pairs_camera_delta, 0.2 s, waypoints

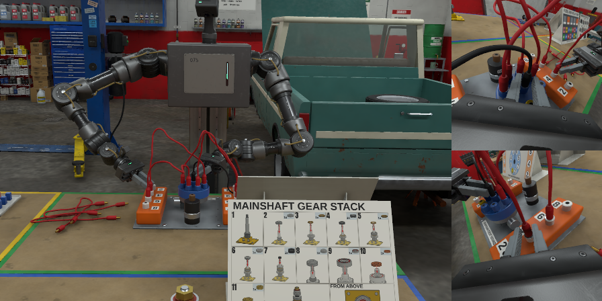R -297 129 1778, 78 55 -30, -49 25 -83, 22. L -116 94 1777, -65 48 -59, -73 -19 66, 22. Base. Camera 697, 2 -96 -26

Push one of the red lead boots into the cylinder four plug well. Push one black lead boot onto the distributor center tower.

R: position x=-2 y=-1 z=+1 rotation rx=-0.2 ry=+0.0 rz=+0.1 grip=+8 | L: position x=+1 y=+0 z=+2 rotation rx=+0.1 ry=+0.1 rz=-0.1 grip=+8 | base forward=+0 left=+0 turn_left=+0.0
